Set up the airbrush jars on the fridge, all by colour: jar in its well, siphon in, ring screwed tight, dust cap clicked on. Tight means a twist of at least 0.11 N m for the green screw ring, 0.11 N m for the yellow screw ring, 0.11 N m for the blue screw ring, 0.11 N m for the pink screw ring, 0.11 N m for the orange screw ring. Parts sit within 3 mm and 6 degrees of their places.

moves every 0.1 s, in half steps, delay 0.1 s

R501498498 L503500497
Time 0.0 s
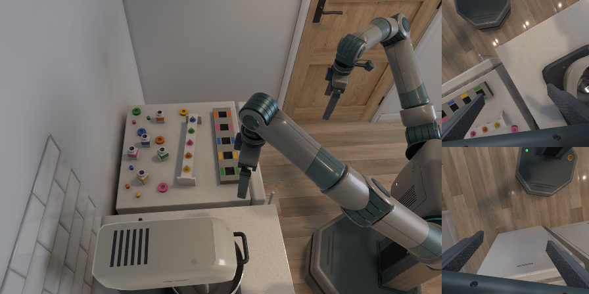C553 R609721473500600500474500404128e672670528 L523698376500600500474500403128e591670342

R501494498 L503496497
R501486498e496490499 L503488497e496494509
R502474500e496476499 L504474499e498480507
R504458499e496460501 L504460499e497464503
R504446499e496450499 L503446497e496456509
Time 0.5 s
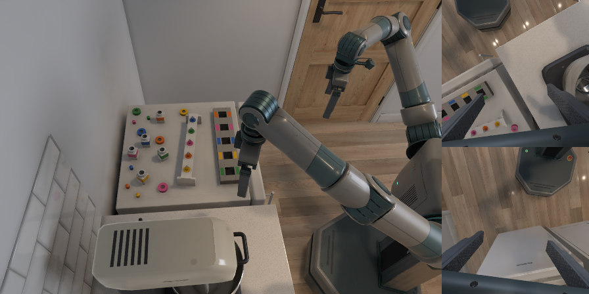C553 R609717473500600500474500403128e672666528 L523694376500600500474500403128e591666342

R503434497e495444497 L503436497e497452521
R501432498e495442495 L503432497e500450531
R501436498e495444497 L504438499e500450525
R502442500e495448497 L504442499e498450517
R502444500e496448499 L504444499e497452511
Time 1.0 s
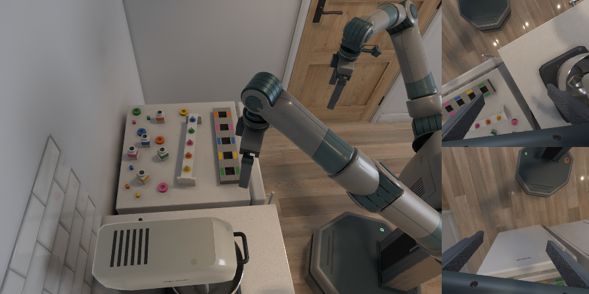C553 R609704473500600500474500403128e672654527 L523681376500600500474500403128e592654345

R501444498e496448499 L503444497e496452507
R501444498e494446500 L503444497e496452507
R501444498e494446500 L503446497e495452503
R501442498e496446499 L503444497e496450507
R501442498e496446499 L503444497e496450509
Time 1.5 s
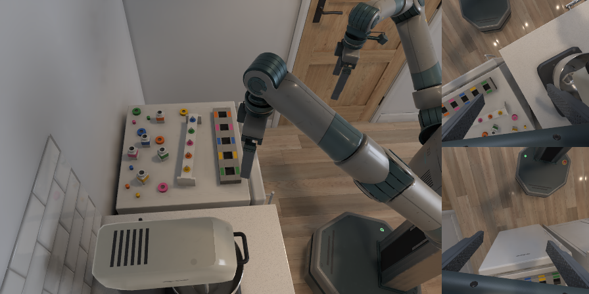C553 R609692473500600500474500403128e672642527 L523669376500600500474500403128e592643345

R501442498e496446499 L503444497e496450509
R504442499e496446499 L506444499e496450509
R504444499e496448499 L506446499e495452505
R504446499e496448499 L505448497e495454503
R501454498e494450501 L503454497e494456493
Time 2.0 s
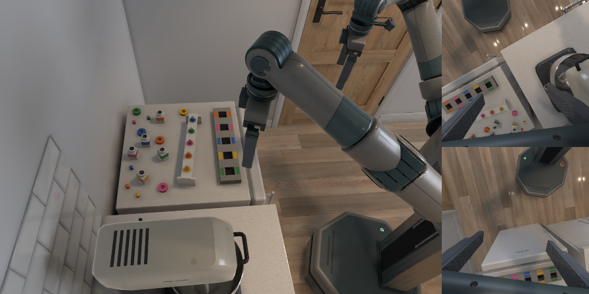C553 R609680473500600500474500403128e672631527 L523657376500600500474500403128e592631344

R501464498e494458501 L503464497e493460487
R501478498 Le494474491
hold
hold
hold
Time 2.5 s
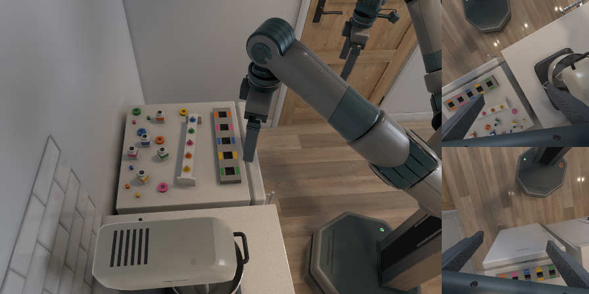C553 R609676473500600500474500404128e672625528 L523653376500600500474500403128e591625341

R493504514500502500500 L517496494
R484512533500506500500 L534496489
R468526562500512500500 L560496483
R456536585500516502500e496538526 L580498480
R447544602500520500500e495542528 L596498478
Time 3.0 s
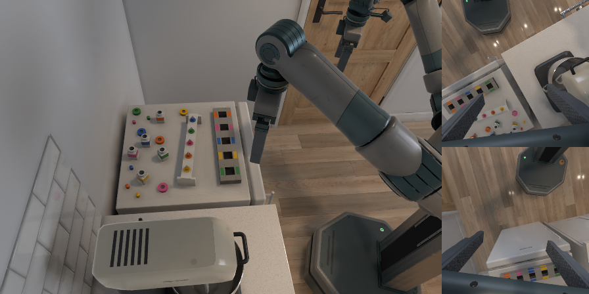C553 R603681484500600499467499406128e672629531 L533653373500600499474499403128e595620328

R444548611500522500500e492542527 L601498476
R442550614502522500500 L601498476
R442550614502522501500 L601498476e540482420
R442550612502520501500 L599498477e540484430
R443546607502520501500 L597496477e540486436
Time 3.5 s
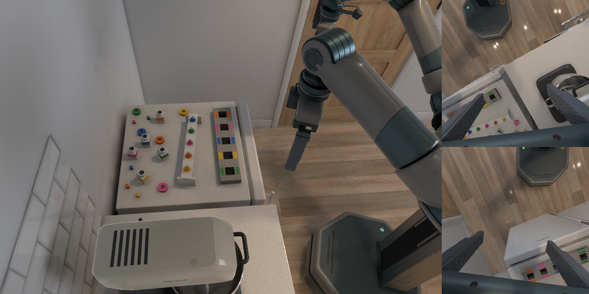C553 R592690506501600499454499411128e670638536 L551653369499600500474499403128e604615308

R453538590502516501500 L581496479e531492451
R465528567502512501500 L562496484
R481516538502508501500 L537498491
hold
hold
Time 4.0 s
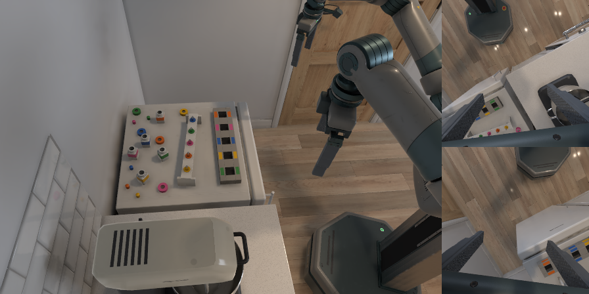C553 R585697519501600499447500415128e667643537 L563653366500600500474500403128e609614300

L503498497
hold
R502498500500500502500
hold
hold
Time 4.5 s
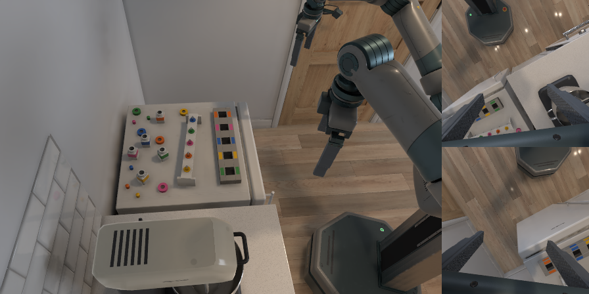C553 R585697519500600500446500416128e667643538 L563653366500600500474500403128e609614300

hold
R503496497
R503494495 L503498497
hold
L505498497
R503496497
L503498497
